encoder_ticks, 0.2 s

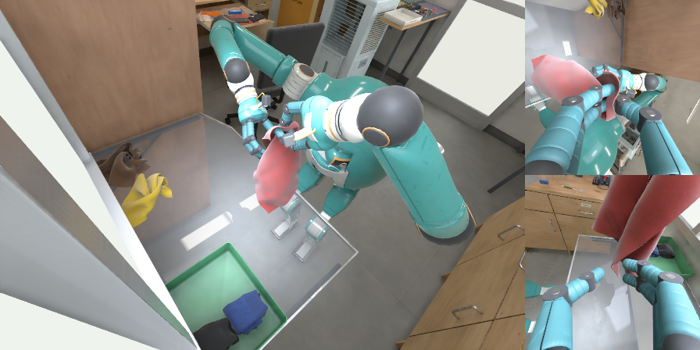R joints 125 97 -77 132 132 -35 53, 420 -69 1072, 20 82 -53, 97 -10 22, 25, tips 0 -20 144, 12 22 146, -12 22 146. L joints 127 52 -41 73 -52 95 -29, 479 6 1240, -16 -72 -67, -11 -66 74, 0, tips 0 1 145, 12 -5 147, -12 -5 147. Torso joints 378. Base. Camera 814 228 1574, -50 -38 -78, -71 69 12
3466,3148,1170,3550,3546,1647,2647,25,0,-20,144,12,22,146,-12,22,146,3495,2640,1580,2878,1459,3125,1714,0,0,1,145,12,-5,147,-12,-5,147,378,0,0,2048

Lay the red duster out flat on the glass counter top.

3466,3119,1157,3553,3501,1672,2687,27,0,-24,146,12,23,147,-12,23,147,3495,2639,1580,2878,1459,3126,1713,0,0,-21,131,12,15,136,-12,13,137,378,0,0,2048
